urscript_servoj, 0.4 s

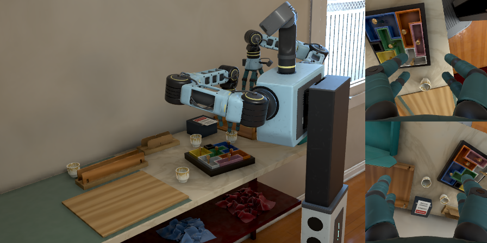R joints 114 85 -89 128 -72 108 136, 337 -320 299, 0 0 -100, 0 100 0, 112, tips 19 -66 131, 19 66 131, -19 66 131, -19 -66 131. L joints 100 11 -92 112 -81 87 -114, 315 -44 205, 0 0 -100, -82 57 0, 59, tips 19 38 131, 19 -37 131, -19 -38 131, -19 38 131. Torso joints 795. Base. Camera -546 1488 872, 55 -76 -34, -82 -56 -6
servoj([1.9950, 1.4784, -1.5460, 2.2367, -1.2524, 1.8936, 2.3821]) # right
rq_move(0) # right
set_thumb([0.019, -0.066, 0.131]) # right
set_index([0.019, 0.066, 0.131]) # right
set_middle([-0.019, 0.066, 0.131]) # right
set_ring([-0.019, -0.066, 0.131]) # right
servoj([1.7435, 0.1940, -1.6011, 1.9575, -1.4152, 1.5101, -1.9874]) # left
rq_move(120) # left
set_thumb([0.019, 0.038, 0.131]) # left
set_index([0.019, -0.037, 0.131]) # left
set_middle([-0.019, -0.038, 0.131]) # left
set_ring([-0.019, 0.038, 0.131]) # left
set_torso([0.795])
set_base([0.000, 0.000, 0.0000])

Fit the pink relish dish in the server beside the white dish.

halt
